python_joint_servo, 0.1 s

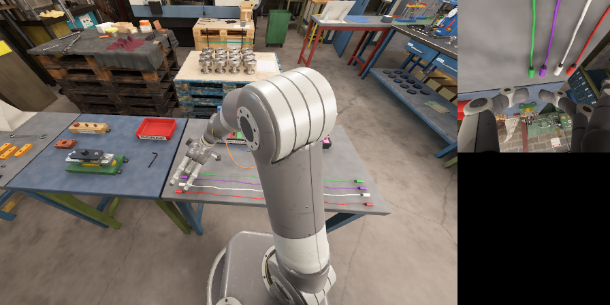R joints -44 22 -13 116 45 58 153, 405 425 60, -18 59 -78, -98 -7 18, 16, tips 0 -21 158, 30 125 157, 0 19 160, -30 125 157. Torso joints 673. Base. Camera 16 167 677, 63 9 -77, 14 -99 0
arm.servo_j([-0.775, 0.391, -0.224, 2.024, 0.793, 1.006, 2.663])
arm.gripper.move(0.016)
arm.move_thumb(0.000, -0.021, 0.158)
arm.move_index(0.030, 0.125, 0.157)
arm.move_middle(0.000, 0.019, 0.160)
arm.move_ring(-0.030, 0.125, 0.157)
torso.move(0.673)
base.move(0.000, 0.000, 0.000)

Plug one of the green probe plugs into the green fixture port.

arm.servo_j([-0.775, 0.395, -0.223, 2.024, 0.796, 1.004, 2.661])
arm.move_index(0.030, 0.124, 0.157)
